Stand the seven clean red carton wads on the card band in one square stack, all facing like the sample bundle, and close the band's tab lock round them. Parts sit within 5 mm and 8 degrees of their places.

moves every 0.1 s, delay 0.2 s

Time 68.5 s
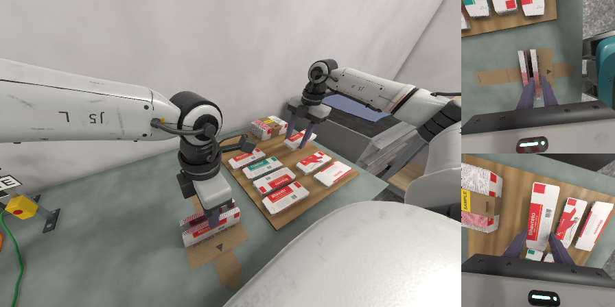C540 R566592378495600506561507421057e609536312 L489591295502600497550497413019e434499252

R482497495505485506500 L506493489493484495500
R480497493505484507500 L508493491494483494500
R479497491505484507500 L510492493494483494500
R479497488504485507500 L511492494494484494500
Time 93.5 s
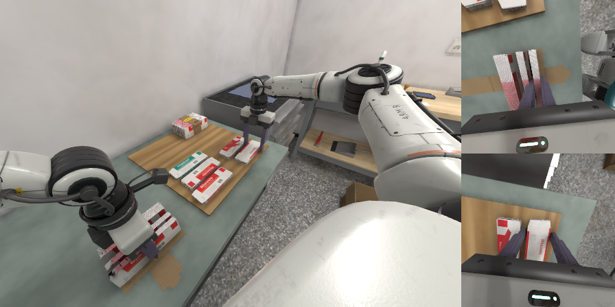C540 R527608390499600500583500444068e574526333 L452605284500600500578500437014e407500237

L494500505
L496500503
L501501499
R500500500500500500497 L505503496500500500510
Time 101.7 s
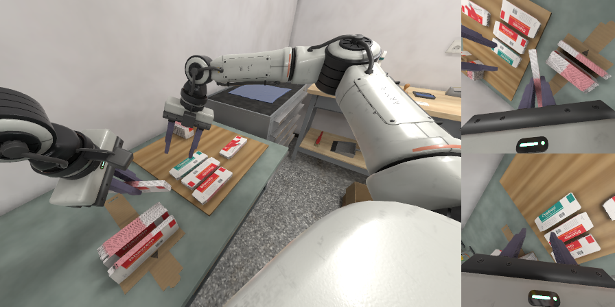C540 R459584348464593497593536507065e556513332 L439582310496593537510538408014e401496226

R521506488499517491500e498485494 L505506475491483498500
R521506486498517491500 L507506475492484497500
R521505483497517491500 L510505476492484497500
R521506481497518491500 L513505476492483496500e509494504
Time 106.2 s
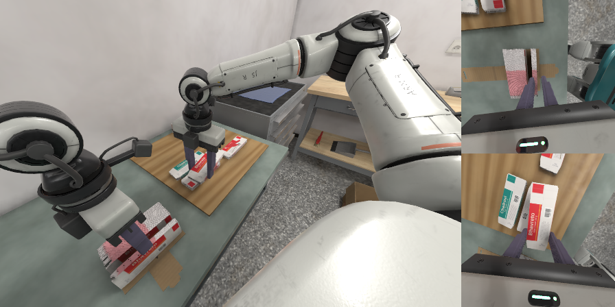C540 R476591336489599504592511462057e557508331 L454589281506600497585493448019e406493229

R486497509502484508500 L509492500497484492500
R487497507502484509500 L509492503497483492500
R488497505501484509500 L509492505498483492500
R488496503500485508500 L508492507499484492500
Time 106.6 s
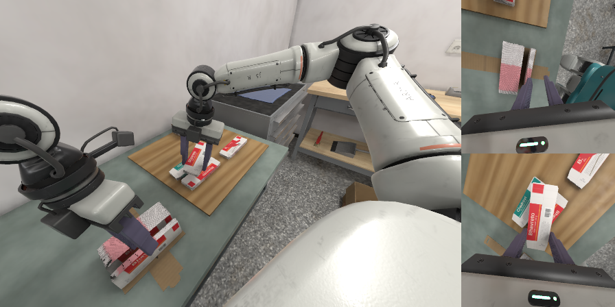C540 R470590342476597504596524485057e560512332 L458585279519598495594480472032e404493226

R489496501500485508500 L508492510500484492500
R490497498499484509500 L507492513500483492500
R492496496499484509500 L506492515500483491500
R493496495498485508500 L505492517501484491500
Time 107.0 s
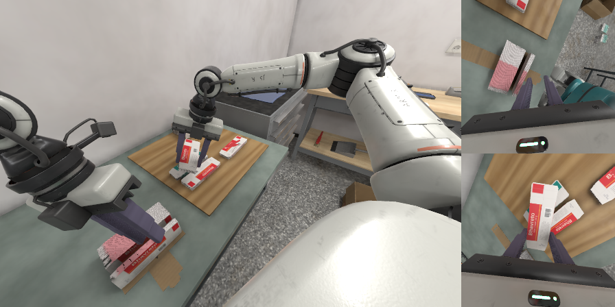C540 R465588343464593497593536508057e563517333 L461581283532595499595468497032e401494223

R494496493498485508500 L502494520502484492500
R497496491497484508500 L501496522502483492500
R499496490497484508500 L499496524503483492500
R501496489496484507500 L497495526503484492500e498501497
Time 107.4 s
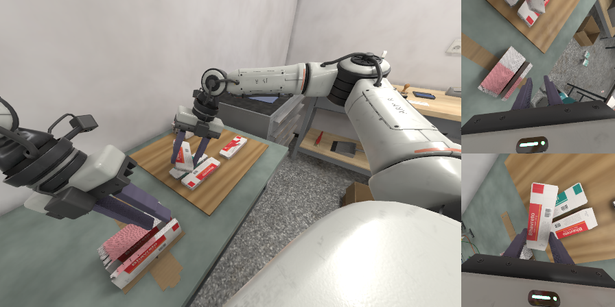C540 R461587341455588485583548528057e565523334 L463578290543590510588456520032e399496221

R503496488496484507500e502509501 L494495528504484493500
R506496487496484507500e501507501 L492495529504483493500
R508495486495484507500 L490495529505483493500
R509496485495484506500 L487496529505483494500
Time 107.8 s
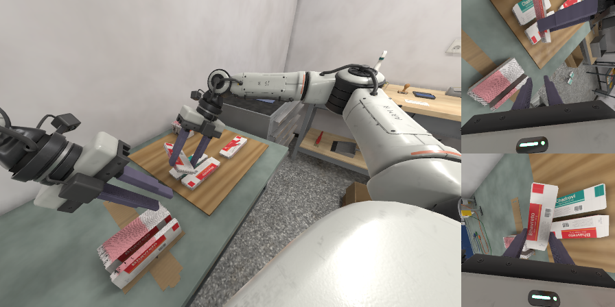C540 R462585336451581468568559544057e567528335 L462576302549584525574445538032e398497220

R507496481495485505500 L484496530506484494500
R503495476495487504500 L483495529506484494500
R497496478497492503500 L484496524505487495500
R494498484498497501500 L488497517504491497500
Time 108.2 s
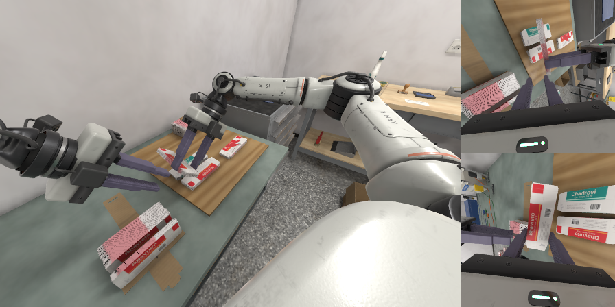C540 R465583329453573451551568553057e567532335 L457574315548576544557435551032e396498220

R495499491499499500500 L493499509502495499500
hold
hold
L500500499
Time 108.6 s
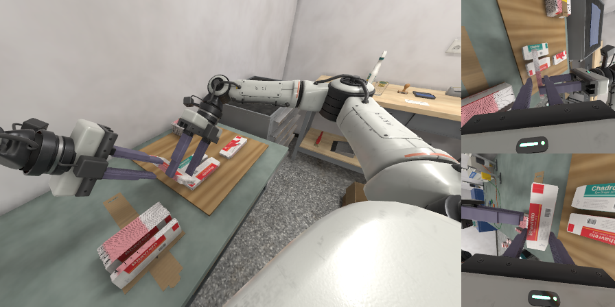C540 R464582322455571445545571555057e565533335 L451573322545571554545429555032e396498220

L500501500
L504506505
L508513510
L512518514
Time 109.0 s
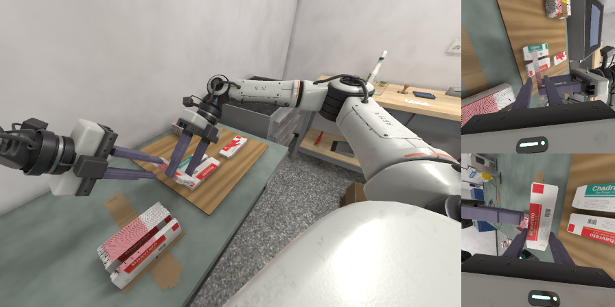C540 R463582322455571445545571555057e565533336 L451573323545571555545429555032e396498220

L513520515500499499500
L511517512
L507511508
L503505504
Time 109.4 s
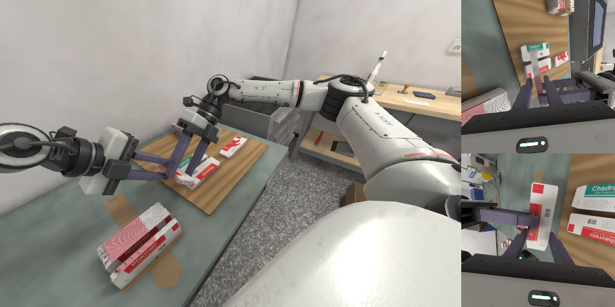C540 R463582322455571445545571555057e565533335 L457582329545571555544429555032e400502230

L501502501
hold
L500500500500500500479
hold
hold
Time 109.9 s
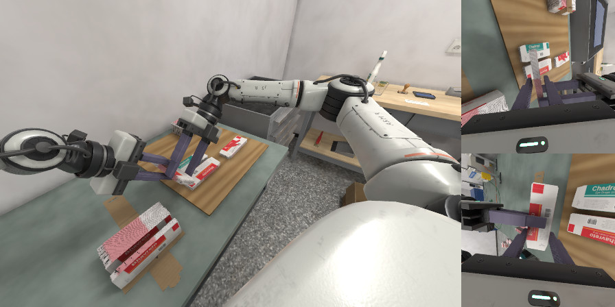C540 R463582322455571445545571555057e565533335 L458583330545571555544429555032e401502231

hold
R500500500500500500511
hold
L500500500500500500496
hold
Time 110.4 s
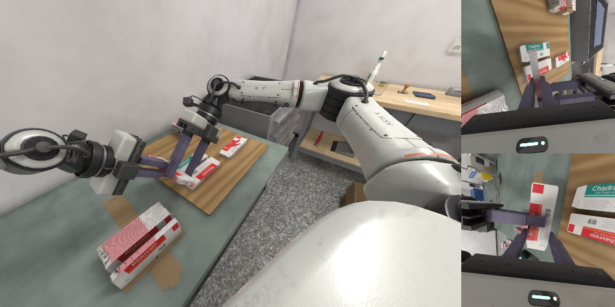C540 R463582322455571445545571555057e565533335 L458583330545571555544429555014e401502231

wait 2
R501499501
R505493505
R509487510 L501500498500501500500
R515485509502496499500 L505500492499504502500
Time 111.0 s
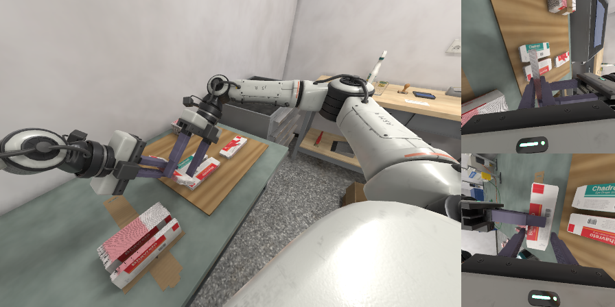C540 R464582322455571445545571555068e565533335 L458583330545571555544429555014e401502231

R520486506504491497500 L510500484497508503500
R521494500505487496500 L515500474495512504500
R520503494506484496496 L517500466495515505500
R519506494507483496500 L516501463495517506500
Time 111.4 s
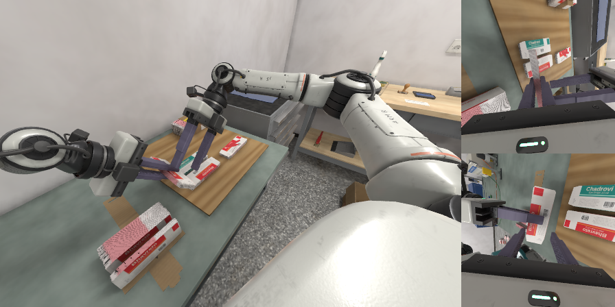C540 R470576326460573445543568559068e566530335 L460583327546573550549432554014e401502231

R518506496508483496500 L514501463495518507500
R516507499508483497500 L511501464495517507500
R515507501508483498500e492492500 L509500466495517507500
R513506503508483498500 L506501466495517508500
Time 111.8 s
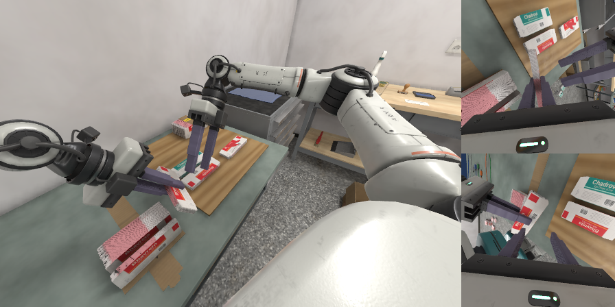C540 R478577324478581445530559575068e564528335 L467584311549581533567441544014e400500229

R511506505508483498500 L504501467496517508500
R510507508508483499500 L502501469497517508500
R508506509508483500500 L499501472498517508500
R505505510508483500500 L497502475498518508500
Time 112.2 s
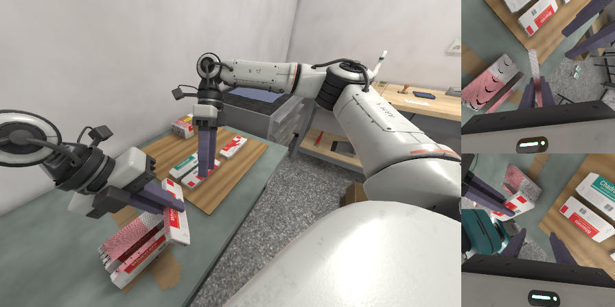C540 R485581325496588453507547588064e559525335 L470584294544589513585454526014e402497227

R503505512509483500500 L495504478499518508500
R500506513509483501500 L494504481499517508500
R498506513508484502500 L493503483500516509500
R496506513508484503500 L492503486501517509500
